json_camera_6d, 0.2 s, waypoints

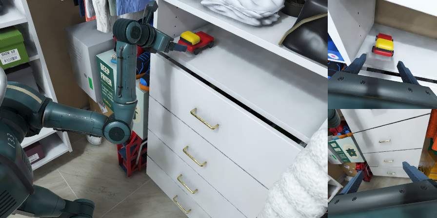R -98 380 720, 45 -38 81, 87 38 -31, 110. L 31 -225 836, 63 -6 78, 68 54 -50, 88. Camera 1508, 7 -72 -69
{"right": {"position": [-0.098, 0.380, 0.720], "rotation": [0.193, -0.843, -0.502, 0.872, 0.382, -0.307], "gripper": 0.110}, "left": {"position": [0.031, -0.225, 0.836], "rotation": [0.388, -0.841, -0.379, 0.676, 0.538, -0.503], "gripper": 0.088}}

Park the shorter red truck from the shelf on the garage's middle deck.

{"right": {"position": [-0.098, 0.380, 0.720], "rotation": [0.193, -0.843, -0.502, 0.872, 0.382, -0.307], "gripper": 0.110}, "left": {"position": [0.038, -0.229, 0.840], "rotation": [0.387, -0.840, -0.380, 0.677, 0.539, -0.502], "gripper": 0.088}}
